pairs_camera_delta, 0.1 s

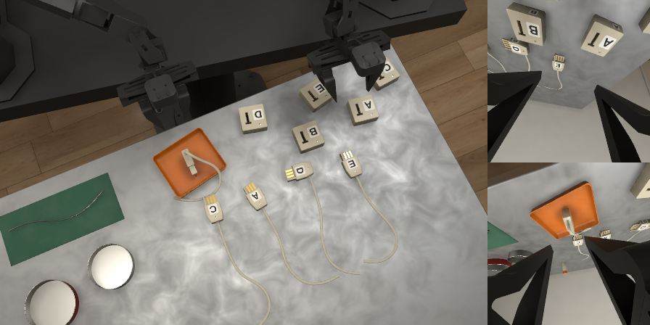R -140 -81 1039, 22 74 63, 92 -37 10, 40. L 212 -138 1031, 21 73 65, 94 -32 6, 66. Camera 1096, -2 -27 -96

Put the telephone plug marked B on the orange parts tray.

R: position x=+0 y=-1 z=-2 | L: rotation rx=+0.0 ry=+0.1 rz=+0.0 grip=-1
